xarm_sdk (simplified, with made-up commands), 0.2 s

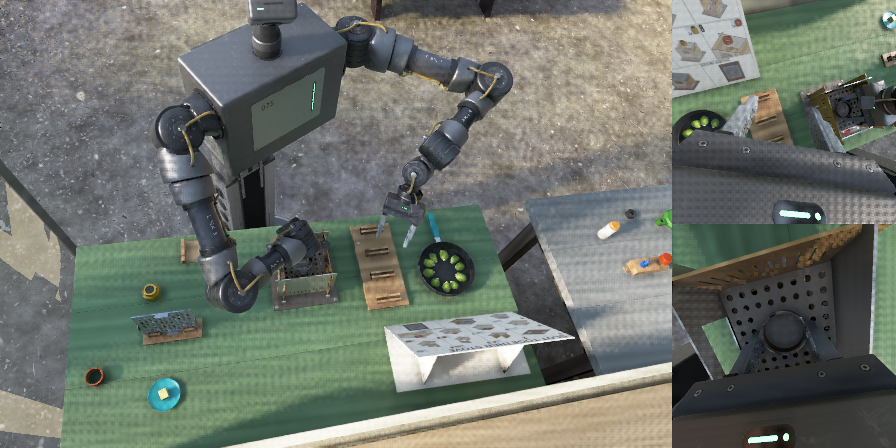R 317 -71 101, 9 16 -98, 86 -50 0, 60. L 483 108 317, 29 -49 -82, -86 -51 0, 70. Base. Camera 737 -495 1460, -30 38 -87, 65 75 11
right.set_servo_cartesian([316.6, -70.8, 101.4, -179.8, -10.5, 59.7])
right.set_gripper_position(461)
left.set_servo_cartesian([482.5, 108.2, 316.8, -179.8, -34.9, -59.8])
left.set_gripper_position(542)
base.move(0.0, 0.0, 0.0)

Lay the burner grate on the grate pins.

right.set_servo_cartesian([316.5, -70.8, 91.7, -179.9, -9.7, 59.6])
right.set_gripper_position(384)
left.set_servo_cartesian([482.4, 108.2, 316.8, -179.8, -34.9, -59.8])
base.move(0.1, 0.0, 0.0)
